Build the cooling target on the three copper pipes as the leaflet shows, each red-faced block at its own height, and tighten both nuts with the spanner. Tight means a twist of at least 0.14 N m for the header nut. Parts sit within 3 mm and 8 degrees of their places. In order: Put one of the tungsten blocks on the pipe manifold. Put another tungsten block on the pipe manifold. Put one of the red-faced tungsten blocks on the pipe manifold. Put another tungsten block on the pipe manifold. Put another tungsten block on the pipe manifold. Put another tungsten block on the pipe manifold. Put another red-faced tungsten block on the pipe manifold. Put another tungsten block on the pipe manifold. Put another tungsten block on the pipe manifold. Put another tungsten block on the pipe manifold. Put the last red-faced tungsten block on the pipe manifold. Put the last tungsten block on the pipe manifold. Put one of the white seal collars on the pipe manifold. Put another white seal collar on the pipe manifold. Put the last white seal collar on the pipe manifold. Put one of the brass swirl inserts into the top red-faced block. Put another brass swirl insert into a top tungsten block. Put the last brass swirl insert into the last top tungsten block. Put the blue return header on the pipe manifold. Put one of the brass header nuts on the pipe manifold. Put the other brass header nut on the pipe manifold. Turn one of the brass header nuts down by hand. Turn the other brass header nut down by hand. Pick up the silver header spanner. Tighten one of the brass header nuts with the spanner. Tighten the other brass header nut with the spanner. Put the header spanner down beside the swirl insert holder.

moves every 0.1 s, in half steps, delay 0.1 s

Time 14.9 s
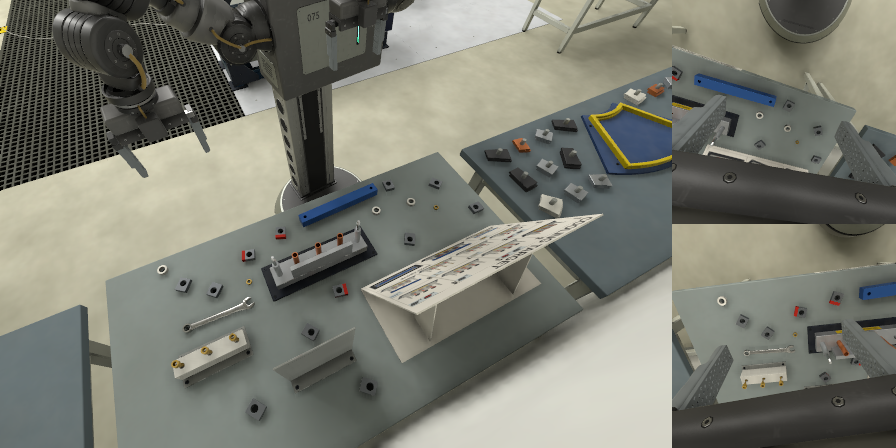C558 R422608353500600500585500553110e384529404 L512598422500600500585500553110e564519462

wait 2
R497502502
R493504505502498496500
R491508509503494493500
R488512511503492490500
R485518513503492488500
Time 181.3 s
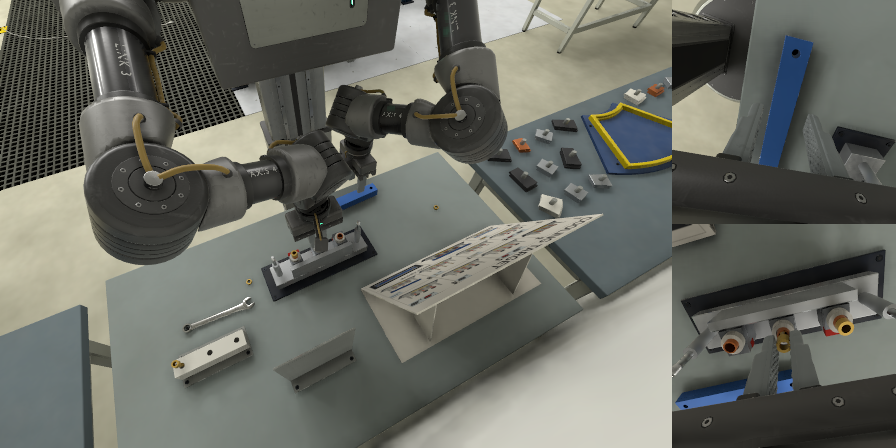C558 R488659335500600500410500457013e452563294 L513668387500600500546500411042e552581343

R500512500
R500512500
hold
hold
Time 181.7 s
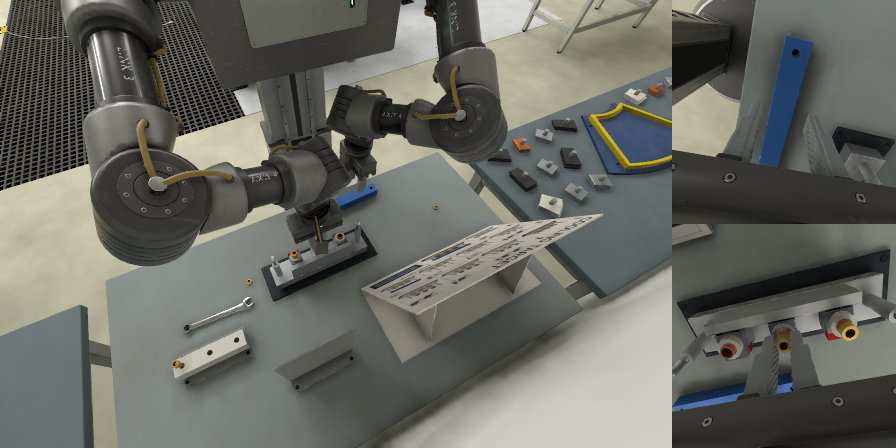C558 R488662335500600500410500457013e451565294 L513668387500600500546500411042e552581343

R500500500
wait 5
R501500502500500500529
hold
hold
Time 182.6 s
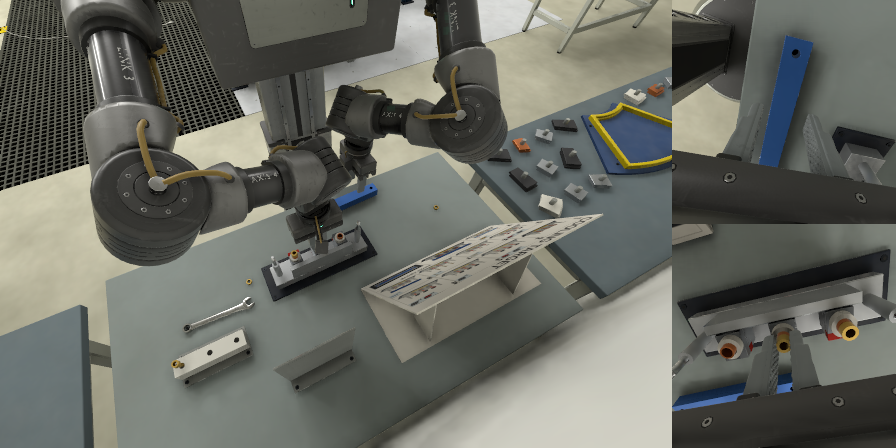C558 R488662335500600500410500457013e451565294 L513668387500600500546500411042e552581343

hold
hold
hold
R496488498 L513494493
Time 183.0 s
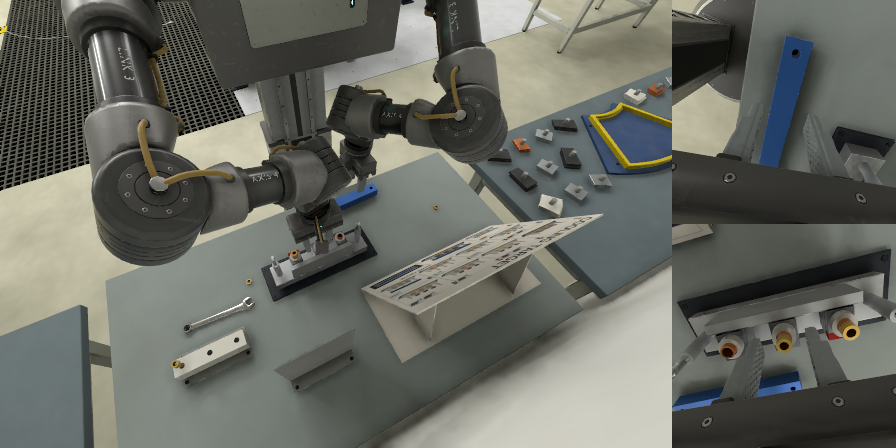C558 R488662335500600500410500457042e452565294 L513668387500600500546500411042e552581343

R491466491 L539486482
R474454474 L572476466
R448458451 L601468452
R423470430 L615464445
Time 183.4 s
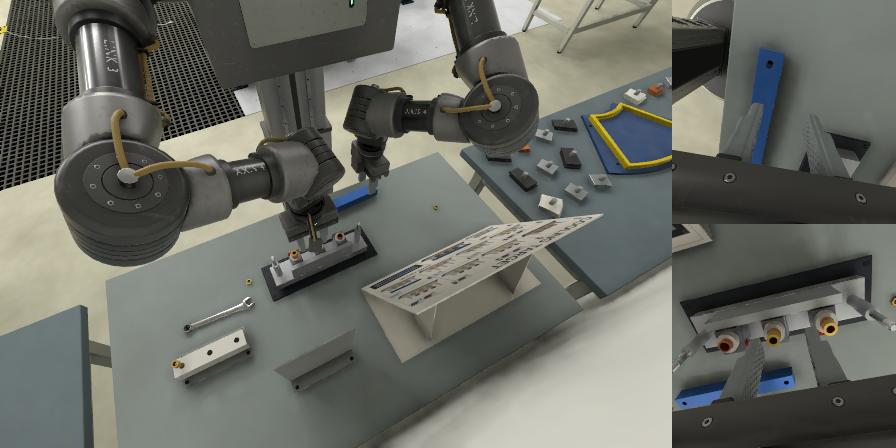C558 R482654330500600500410500457042e444559291 L526664381500600500546500411042e570574343

R407480419 L622466440
R401488413 L608480448e665458579
R400492414 L585502461e621488580
R402494415 L555514478
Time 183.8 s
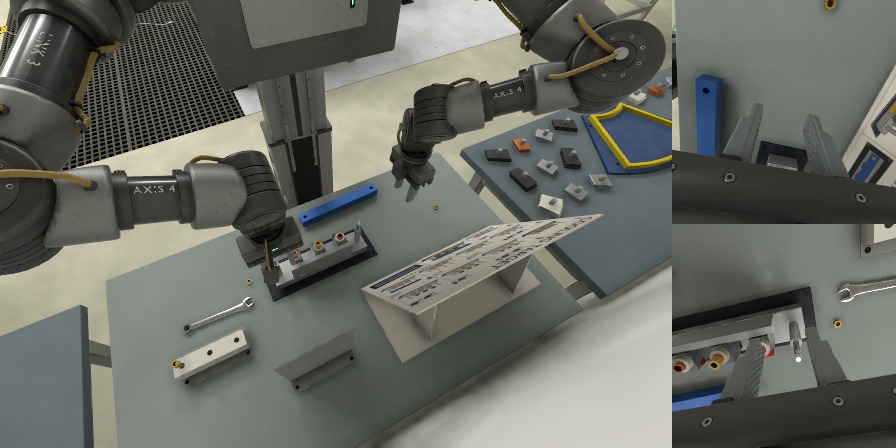C558 R466651315500600500410500457042e424554287 L546659371500600500546500411042e596564352

R402496415e377468514 L526510489
R403498412
R401500413 L497500500
R400502412
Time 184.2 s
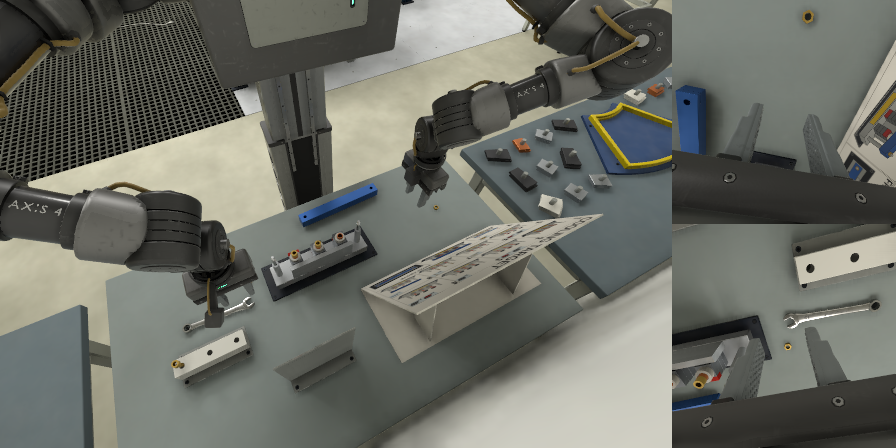C558 R444651295500600500410500457042e393547291 L551661369500600500546500411042e606564360

R403504412
R407508414
R409514417
R421524431e473504514
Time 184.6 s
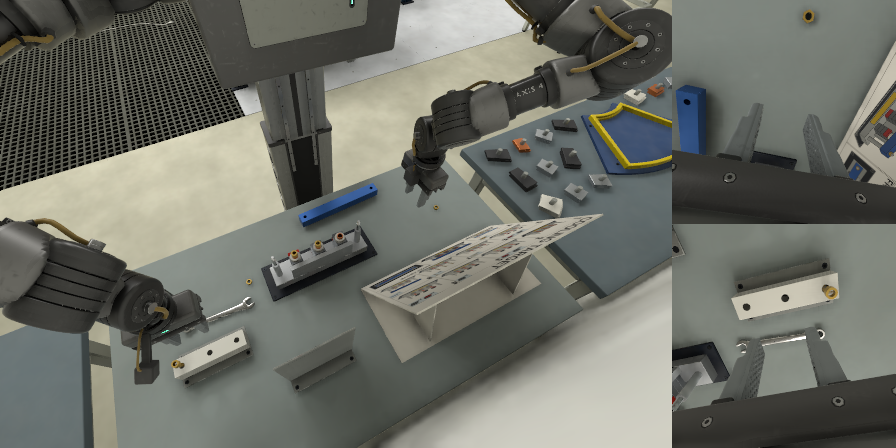C558 R427652280500600501410500457042e382546296 L551661369500600500546500411042e605564360

R441532449e490510507
R466528470e500510500
R486514488
hold
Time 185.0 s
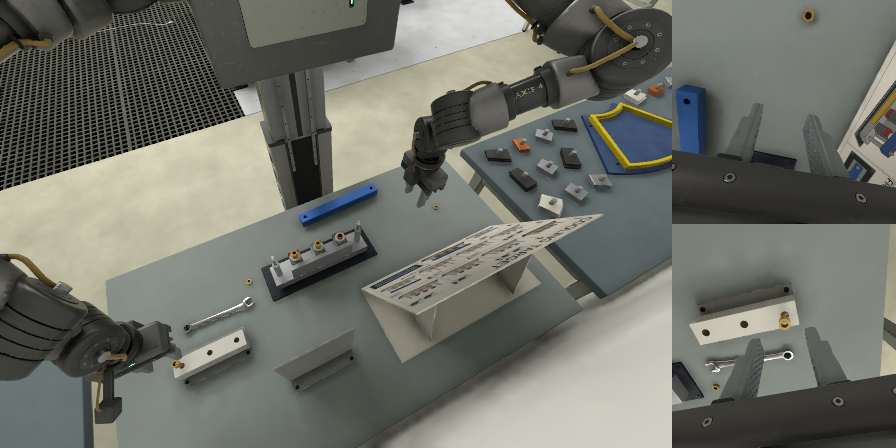C558 R416658270500600501410500457042e378548298 L551661369500600500546500411042e605564360

hold
hold
hold
R500502500
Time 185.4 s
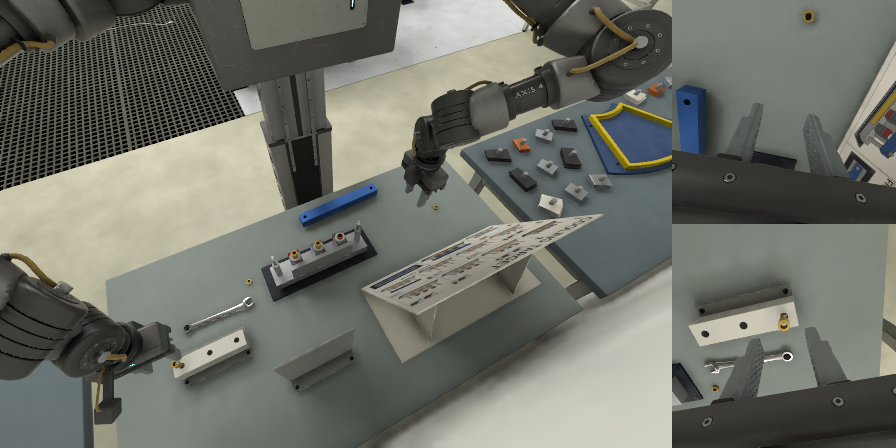C558 R416657270500600500410500457042e378548297 L551661369500600500546500411042e605565359

L499500498
hold
L497500500
hold
hold
